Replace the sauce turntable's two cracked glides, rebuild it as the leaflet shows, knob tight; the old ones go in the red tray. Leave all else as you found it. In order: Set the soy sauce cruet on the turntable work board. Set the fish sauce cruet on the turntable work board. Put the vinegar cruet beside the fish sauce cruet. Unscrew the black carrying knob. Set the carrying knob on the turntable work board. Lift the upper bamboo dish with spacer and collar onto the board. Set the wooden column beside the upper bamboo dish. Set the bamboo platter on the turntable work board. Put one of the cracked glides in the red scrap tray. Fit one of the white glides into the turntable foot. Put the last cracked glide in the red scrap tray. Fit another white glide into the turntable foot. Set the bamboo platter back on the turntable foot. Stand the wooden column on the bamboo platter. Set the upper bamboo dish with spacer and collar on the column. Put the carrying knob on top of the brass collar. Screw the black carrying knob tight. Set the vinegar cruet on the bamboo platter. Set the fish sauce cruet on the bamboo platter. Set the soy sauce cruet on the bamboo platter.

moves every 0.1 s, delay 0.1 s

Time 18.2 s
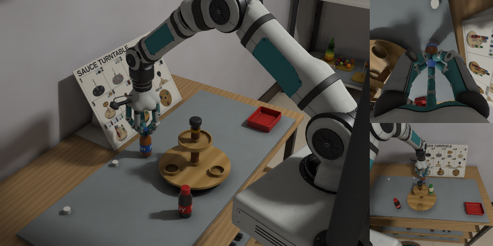C533 R468705551500600500534500594019t500483647i517495646m510514647r490514647l483494646e528583492

R501501500t500499500i501500500m500501500r499500500l499500500
Rr499500500
Rt500499500m500501500r499501500
Ri500500499m500500499l499500499
Rt500497499i502499499m502502499r499502499l497499499
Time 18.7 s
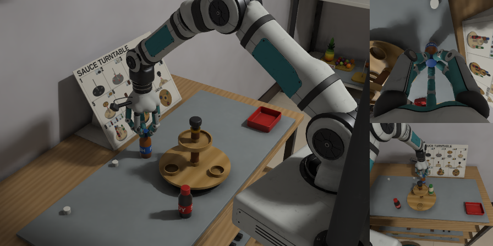C533 R468705551500600500534500594023t500480647i519494646m511516648r488516648l481494647e528583492

Rt500494499i506498500m504505499r497505499l494498500
Ri506498500
Rt500497500i504498501m502503500r498503500l498499501
Ri501499500
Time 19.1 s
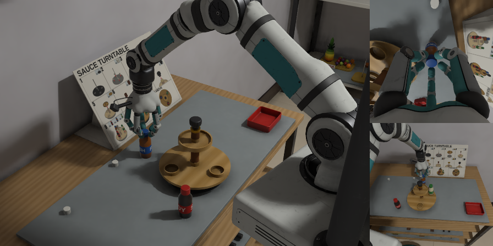C533 R468705551500600500534500594034t500475646i524492646m515520647r486520647l476492647e528583492

Rl501500500
Ri499500500r500499500
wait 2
R502489500500501500500
R503478500
R509468499500504500500
